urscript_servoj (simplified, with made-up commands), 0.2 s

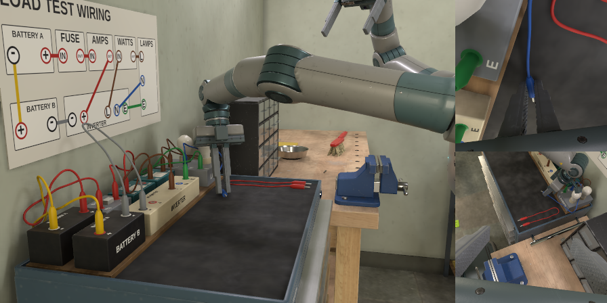R joints 117 66 -46 108 -49 105 -171, 391 -316 428, 33 56 -76, 86 -51 0, 128. L joints 103 -3 -115 54 -67 98 -8, 677 16 16, -17 30 -94, -87 -49 -1, 11. Torso joints 677. Base. Camera 362 1097 344, 26 -94 -20, -96 -27 -1
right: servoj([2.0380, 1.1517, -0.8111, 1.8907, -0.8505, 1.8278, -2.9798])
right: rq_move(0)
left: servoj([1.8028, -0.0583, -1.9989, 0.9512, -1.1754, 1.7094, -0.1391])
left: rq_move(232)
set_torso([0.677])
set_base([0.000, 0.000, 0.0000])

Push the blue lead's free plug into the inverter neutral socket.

left: servoj([1.8204, -0.0579, -1.9891, 0.9461, -1.1668, 1.7262, -0.1446])
left: rq_move(254)
set_base([0.000, 0.000, 0.0002])
